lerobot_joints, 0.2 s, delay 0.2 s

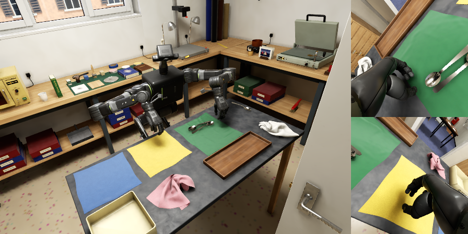R joints 108 78 -75 132 81 -86 53, 411 -296 82, -9 0 -100, 100 0 -9, 26, tips 15 26 124, 23 67 125, 6 67 125, -10 40 66, -21 39 60. L joints 106 35 -80 102 78 -88 53, 519 100 68, -22 6 -97, -95 22 23, 25, tips 15 -26 124, 24 -66 125, 7 -66 125, -10 -40 66, -21 -39 59. Torso joints 175. Base. Camera 1325 -757 823, -71 46 -54, 58 81 -8
{"right_j1.pos": 107.8, "right_j2.pos": 78.3, "right_j3.pos": -75.4, "right_j4.pos": 131.7, "right_j5.pos": 80.6, "right_j6.pos": -86.5, "right_j7.pos": 52.9, "right_grip.pos": 27, "right_thumb_x.pos": 14.7, "right_thumb_y.pos": 26.1, "right_thumb_z.pos": 123.9, "right_index_x.pos": 23.4, "right_index_y.pos": 67.4, "right_index_z.pos": 125.1, "right_middle_x.pos": 6.4, "right_middle_y.pos": 67.1, "right_middle_z.pos": 125.1, "right_ring_x.pos": -9.5, "right_ring_y.pos": 39.8, "right_ring_z.pos": 66.2, "right_little_x.pos": -21.1, "right_little_y.pos": 39.1, "right_little_z.pos": 59.7, "left_j1.pos": 106.2, "left_j2.pos": 35.1, "left_j3.pos": -80.3, "left_j4.pos": 102.4, "left_j5.pos": 78.1, "left_j6.pos": -88.1, "left_j7.pos": 53.4, "left_grip.pos": 26, "left_thumb_x.pos": 15.2, "left_thumb_y.pos": -26.4, "left_thumb_z.pos": 124.4, "left_index_x.pos": 23.8, "left_index_y.pos": -66.4, "left_index_z.pos": 125.0, "left_middle_x.pos": 6.6, "left_middle_y.pos": -66.4, "left_middle_z.pos": 124.9, "left_ring_x.pos": -10.0, "left_ring_y.pos": -40.3, "left_ring_z.pos": 66.0, "left_little_x.pos": -21.1, "left_little_y.pos": -39.4, "left_little_z.pos": 59.3, "t1.pos": 174.7, "forward.pos": 0.0, "left.pos": 0.0, "turn_left.pos": 0.0}

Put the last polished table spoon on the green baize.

{"right_j1.pos": 107.6, "right_j2.pos": 78.3, "right_j3.pos": -75.5, "right_j4.pos": 131.6, "right_j5.pos": 80.4, "right_j6.pos": -86.3, "right_j7.pos": 52.8, "right_grip.pos": 27, "right_thumb_x.pos": 14.7, "right_thumb_y.pos": 26.2, "right_thumb_z.pos": 123.9, "right_index_x.pos": 23.9, "right_index_y.pos": 67.8, "right_index_z.pos": 125.0, "right_middle_x.pos": 6.4, "right_middle_y.pos": 67.2, "right_middle_z.pos": 125.1, "right_ring_x.pos": -9.5, "right_ring_y.pos": 39.8, "right_ring_z.pos": 66.3, "right_little_x.pos": -20.6, "right_little_y.pos": 39.3, "right_little_z.pos": 59.0, "left_j1.pos": 103.4, "left_j2.pos": 46.2, "left_j3.pos": -76.7, "left_j4.pos": 104.3, "left_j5.pos": 82.6, "left_j6.pos": -80.7, "left_j7.pos": 30.0, "left_grip.pos": 26, "left_thumb_x.pos": 15.3, "left_thumb_y.pos": -26.5, "left_thumb_z.pos": 123.6, "left_index_x.pos": 23.7, "left_index_y.pos": -66.5, "left_index_z.pos": 125.0, "left_middle_x.pos": 6.6, "left_middle_y.pos": -66.0, "left_middle_z.pos": 124.9, "left_ring_x.pos": -10.1, "left_ring_y.pos": -40.5, "left_ring_z.pos": 65.5, "left_little_x.pos": -21.6, "left_little_y.pos": -39.4, "left_little_z.pos": 59.5, "t1.pos": 175.9, "forward.pos": -0.1, "left.pos": 0.1, "turn_left.pos": 0.0}
